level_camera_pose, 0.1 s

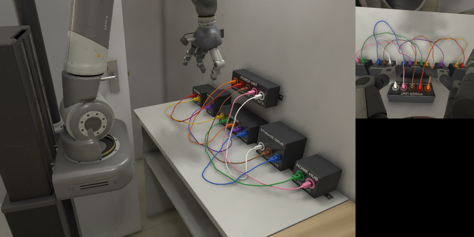R 112 345 1001, 8 100 5, -43 -1 90, 53, tips 0 -40 164, 30 125 157, 0 36 164, -30 123 159. Camera 648, 0 47 88, 100 0 0
R528586500508600505457499590053t500500500i500500500m500500500r500500500

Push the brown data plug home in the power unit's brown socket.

R532588502509599506456499590035t500507493m500490496r500502498
